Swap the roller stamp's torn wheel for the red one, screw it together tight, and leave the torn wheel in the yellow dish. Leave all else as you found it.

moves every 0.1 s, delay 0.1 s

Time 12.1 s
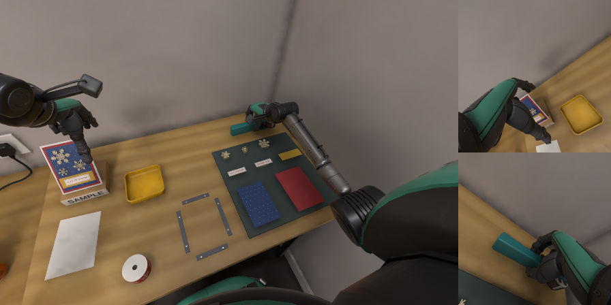C550 R529635397493598520465479591027t515525625i524566626m507568626r490540566l479539560e571595287 L422585327500600501537501407096t515512623i524395624m506394625r490460566l479461560e408587239

Rt501514496i499494498m499494497r500500497l500500498
Rt502523492i498490496m499489495l500500497
R500498500t502525491i498488496m499488495r500500497
R500494500i498487496m500488496r500500497l501500497
R501486498t502524492r500500497
R502478495r500500497l501501498
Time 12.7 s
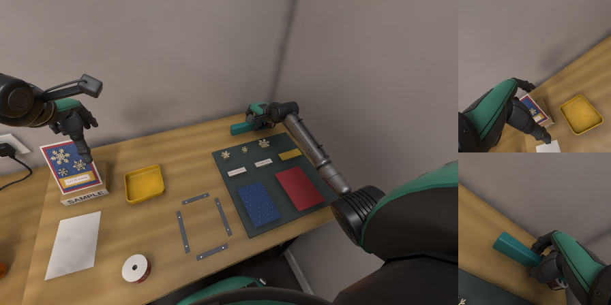C550 R529634397493598520465479591024t515528624i523566625m506567625r490540562l479539556e571594287 L422586327500600501537501407096t515512623i524395624m506394625r490460566l479461560e408587239

R498475491r500500497l500500498
R490476488
R478482486499500500500r500501497l500500498
R466491485
R459497485499499500500
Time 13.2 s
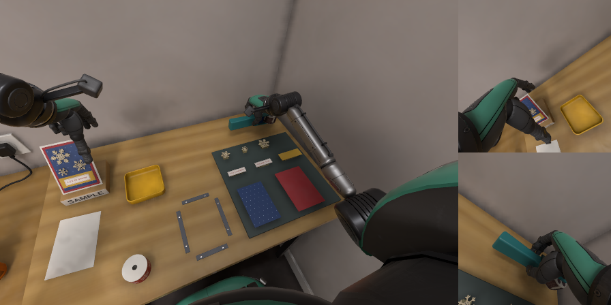C550 R524624392493598519465479591024t515527624i523566625m507567625r491541558l479540553e570596285 L422585327500600501537501407096t515512623i524395624m506394625r490460566l479461560e407587239

R457498485499499500500r499501498l500501499
R456498484
R456498483499500499500
R457499483499500499500r500502499l500501499
R456498484499500500500
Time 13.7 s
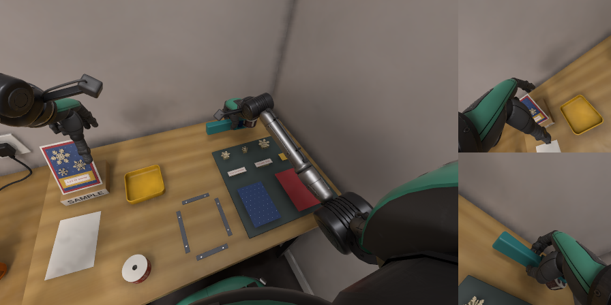C550 R502623384494598518464481591024t515527624i523566625m507567625r490542556l478541552e559598285 L422586327500600501537501407096t515512623i524395624m506394625r490460566l479461560e408587239

R456498484499500500500
R456498484e482497506
R456498484499499499500e489493512
R457498484e490491514
R456498483499500500500e488489516
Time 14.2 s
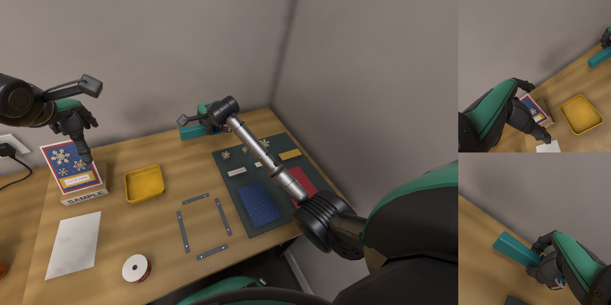C550 R480623376494599516464483592024t515527624i523566625m507567625r490543556l478541551e550597288 L422586327500600501537501407096t515512623i524395624m506394625r490460566l479461560e408587239

R456498483498500500500e489486519
R456498484e488483522
R457498484e485482521
R457498483499499500500e477485512
R458498484e470490503
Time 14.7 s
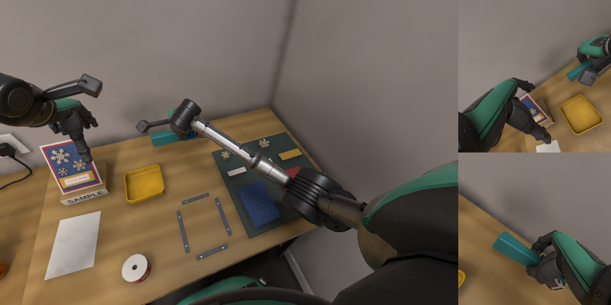C550 R458623368495599515464485592024t515527624i523566625m507567625r490543556l478541551e542589297 L422585327500600501537501407096t515512623i524395624m506394625r490460566l479461560e408587239

R463498485499500500500e470493498
R473499489499500500500
R484498494
hold
hold
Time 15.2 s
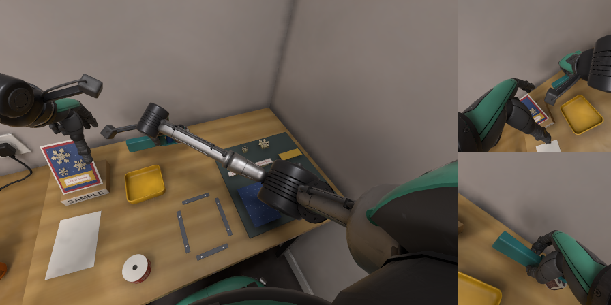C550 R444623363495599513463486592024t515527624i523566625m507567625r490543556l478541551e532586297 L422586327500600501537501407096t515512623i524395624m506394625r490460566l479461560e408587239

R500499500
hold
hold
R501505500
R501512500
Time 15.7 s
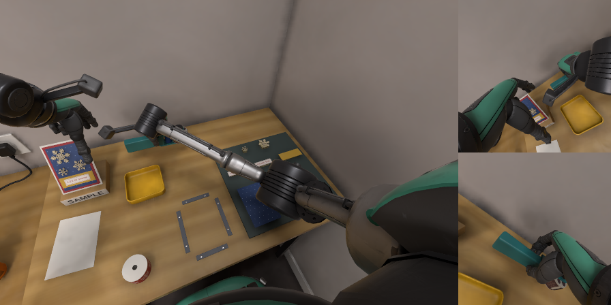C550 R443623363495599513463486592024t515527624i523566625m507567625r490543556l478541551e531587297 L422586327500600501537501407096t515512623i524395624m506394625r490460566l479461560e408587239

R501521499
R499524499
R500522499
R500516500
R500509500
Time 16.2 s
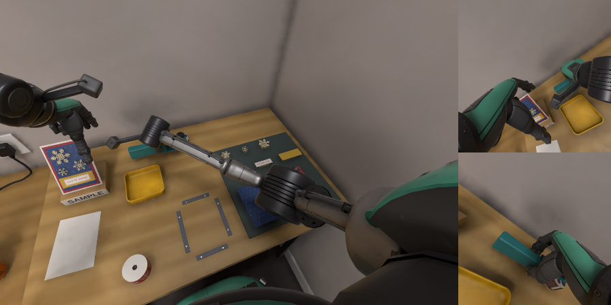C550 R443633363495599513463486592024t515527624i523566625m507567625r490543556l478541551e531588294 L422586327500600501537501407096t515512623i524395624m506394625r490460566l479461560e408587239

R500506500
hold
hold
hold
Rt501513497i500494499m499494498 L500499500t500495501i500508501m500505500
Rt501500500i500499500m500499500
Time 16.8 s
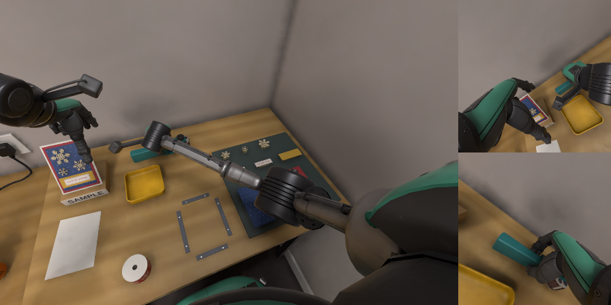C550 R443635363495599513463486592024t515527624i523566625m507566625r490543556l478541551e530588294 L422586327500600501537501407096t515512623i524395624m506394625r490460566l479461560e408587239

Rt500499500i500501500m500501500 Lt500496501i500507501m500505500
Rt500499500i500502500m500502500 Lt500493500i500505500m500505500
Rt500499500i500503500m500503500 Li500505500m500505500
R501498500t500498500i500503500m500503500 L500500500m500505500
R501494500t500493500i500507500m500506500r500498504l500500502 Lt500494500i500504500m500505500
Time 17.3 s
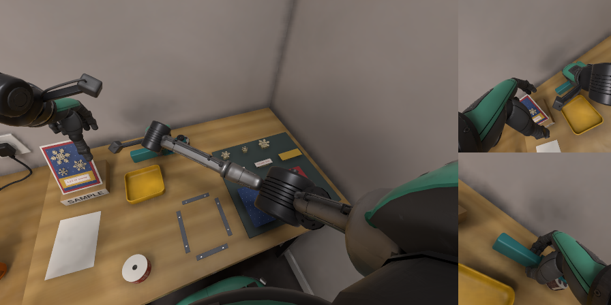C550 R443635363495599513463486592030t515524624i524568625m506569625r490543556l478541551e531588294 L422585327500600501537501407082t515502624i524407626m506403625r490460566l479461560e408587239

R501487500t500494500l500499503 Lt500493500i500504500m500505500
R502475501500501500500t500496500m500504500r500498507l501498506 L501502501501501500500t500493500i500504500m500505500
R506466502499503500500r500500504 L501505504502504500500t500494500i500504500m500505500
R516465507497508499500r500500504l500500503 L503510509503508500500t500494500i500504500m501505500
R526470511494513498500r500500502l500500502e505492511 L504515515505512500500t500494500i500505500m501505500
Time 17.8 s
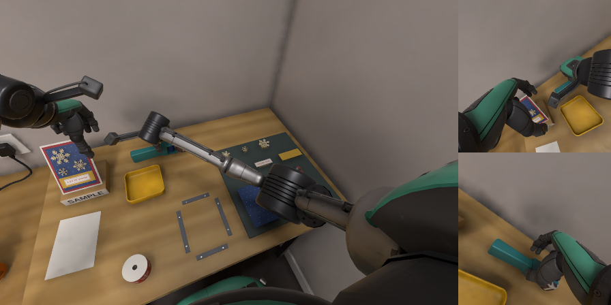C550 R445624364495599512466487593041t515518624i524575625m507575625r490541562l479539557e532587296 L423587329500600502534502406067t515493624i524412626m506410625r490460566l479461560e408587238

R533475514492516498500r500500502l500500502 L505520519507515500500t500495500i500505500m500505500
R535478515492517498500r500500502l501499502 L505523521508517500500t500495500i500505500m500505500
R529484513493514498500 L505523522508517499500t500496500i500505500m500505500
R520489509495510499500r500499501 L505523522509517499500t500496500i500505500m500505500
R510494504498505499500r500499501 L505522522509517499500t500496500i500505500m500505500
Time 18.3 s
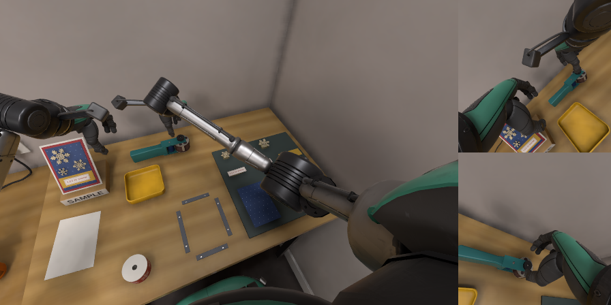C550 R460613370500600501490499600042t515518624i524575625m507575625r490541565l479539559e534584301 L425597339502599513507513401052t515486624i524420626m506418625r490460566l479461560e408590234

L505523521509518500500t500496500i500505500m500505500
L506523522509518500500i500505500m500505500
R500500500 L506523522508517500500t500497500i500505500m500505500
L505522522508517499500t500497500i500506500m500505500
L505521521508516499500t500496500i500505500m500505500
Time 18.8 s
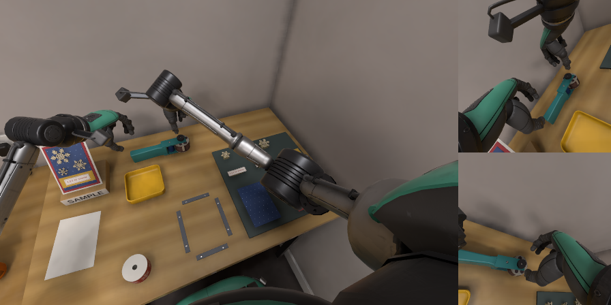C550 R462612370500600500493500600042t515518624i524575625m507575625r490540566l479539559e534583301 L428609351508596525478526406040t515481624i524428626m506425625r490460566l479461560e409590236

L504517517507513500500i500506500m500505500
L503512511505509500500t500496500i500506500m500505500
L501505506t500496500i500506500m500505500
Lt500496500i500506500m500505500
Lt500496500i500506500m500505500
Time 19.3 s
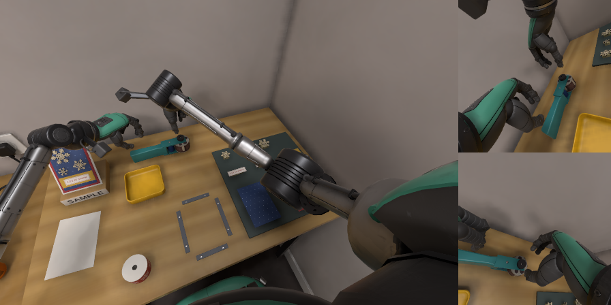C550 R462612370500600500493500600042t515518624i524575625m507575625r490540566l479539559e534583301 L429615357513594531463534414026t515476624i524437626m506433625r490460566l479461560e410589239

Lt500496500i500506500m500505500
Lt500496500i500506500m500505500
Lt500496500i500506500m500505500
Lt500496500i500506500m500505500
Lt499495500i500505499m500505500
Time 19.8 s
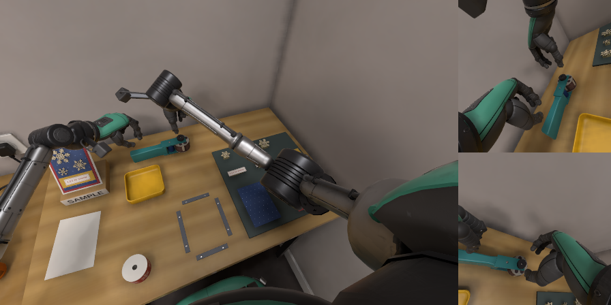C550 R462612370500600500493500600042t515518624i524575625m507575625r490540566l479539559e534583301 L430615357513594531463534414012t516470624i524445626m506441625r490460566l479461560e410589239

Lt499495500m500505500
Lt500495500m500505500
Lt500495500m500505500
R500503500t500505500i500495500m500496500 L503502501t500495500
R500508500t500507499i500497499m500497499r500500499 L508506503t500495500
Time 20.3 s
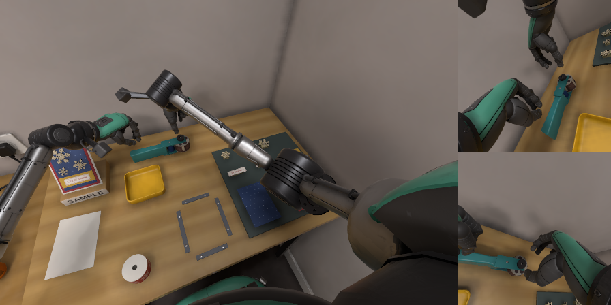C550 R462612370500600500493500600041t515518624i524575625m507575625r490540566l479539559e534584301 L430615357513594531463534414000t515463624i524450625m506448626r490460566l479461560e410589239

R500516500t500502500i500499500m500499500r499500500 L515513506t500495500
R500524500t500504500i500498500m500498500r499500500 L520520509t500496499i499501500m500502499
R500526500t501512498i499494500m500494499r500501498l500501498 L519524508t502483493i498508497m499509495r500500498l500500498
R500524499t500501500i500500501m500500501r501500500l500500501 L512523505t504469484i495516493m498515491r500500497l501500497
R499518499t500497500i500501500m500500501l500500501 L505522501500499500500t503476489i497512495m499512494
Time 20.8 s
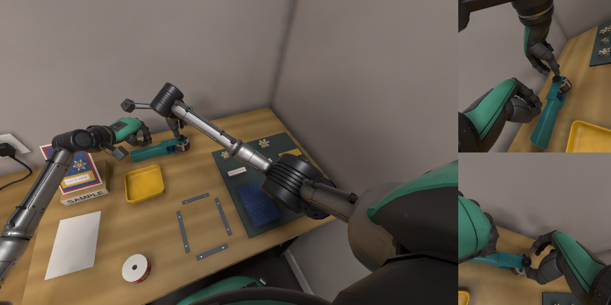C550 R462622370501600500493500600025t516529623i523568625m506569624r490540565l479539558e534586298 L437624360513594531463534413000t515457624i524450625m506451625r490460566l479461559e416591242

R499512499i501502500m500502501r500500501 L501521500t501486494i497507497m499507496r500500497l501499497
R500505500 L500517500t500498499i497501500m500501500r500500497
L499519498t502487494i496508497m502504498l500500498
R500502502 L499521498t504473484i494517491m500512493r500500497l500500498
Lt505468479i493522488m499515491l500500498
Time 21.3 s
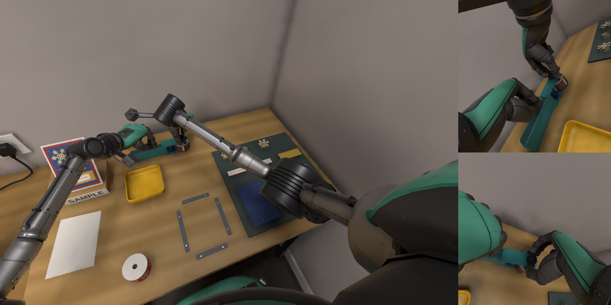C550 R462627371500600501493499600032t515523624i524570625m507571625r490540566l479539560e534587299 L437628362513593534464536414000t516451621i525449626m506454622r491460561l479460555e417592243

Lr500500497l500499498
Lr500499497l500499498
Lt505471480l500499498
Lr499499498
Lr499499499l500499499
R498501503 Lt505471480r499499499
R498502504 Lr500498499
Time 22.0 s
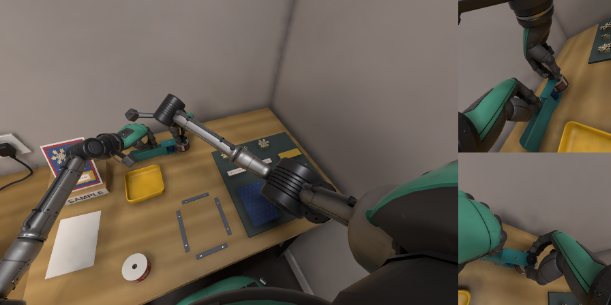C550 R462627371500600501493499600032t515523624i524570625m507571625r490540566l479539560e533587299 L438628362515593534464537414000t516449621i524450625m505456621r490459557l478458551e417592243

Lt504474484i494518491m499511494r500499498l500499499
Lt502482489i496514494m499507497r500499498l500499498
R498501502 Lt500490493i498509496m499504499r500499498
Lt498501499i498503499m499497503r500499498l500499498
Lt496506501i497500500m499494505r500499498
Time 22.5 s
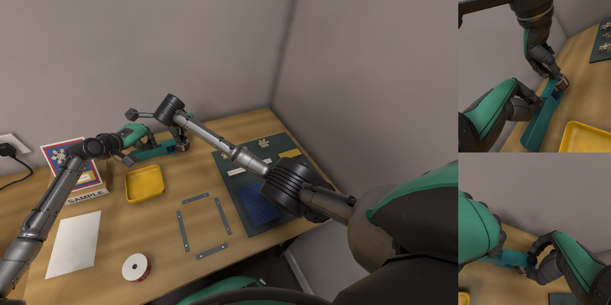C550 R461627371500600501493500600032t515523624i524570625m507571625r490540566l479539560e533586299 L437628362514593534465537414000t517448620i527451625m505459620r490457554l478457549e417592243

L500521497t497509502i498499500m500492505r500499501l500501501
L500522498i499500500r500501504l501502503
L500523498r500501505l501503504
L499524498r500502504l501502504
L499525498497500502500i500500501r500501503l501501503
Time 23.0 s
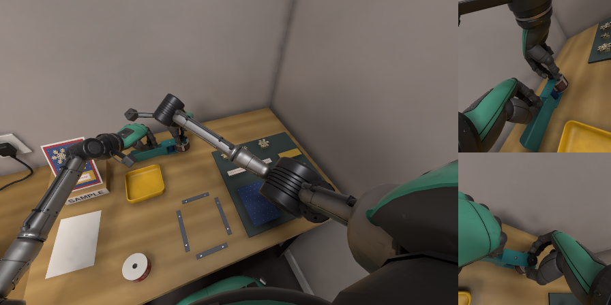C550 R461627371500600501493499600032t515523624i524570625m507571625r490540566l479539560e533586299 L438628362515593534464537414000t516451619i526449626m505458620r490458557l478459552e417592243

Lt496507501
hold
Li501499500m499492506r500500501l500500501
Lt495507501
Li501497501
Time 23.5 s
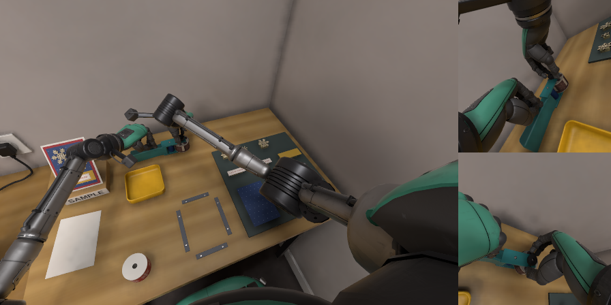C550 R461627371500600501493499600032t515523624i524570625m507571625r490540566l479539560e533586299 L437628363514593534464537414000t516453619i526451625m505459619r490458560l478460555e417592243

hold
R499502503t500503500i500497500m500496500 Lt495506501i502496501
R499503504t500504500i500496500m500495500
Ri500495500m500495500 Lt495507502
R499503504t500503500i500495500m500495500 Lt495506501
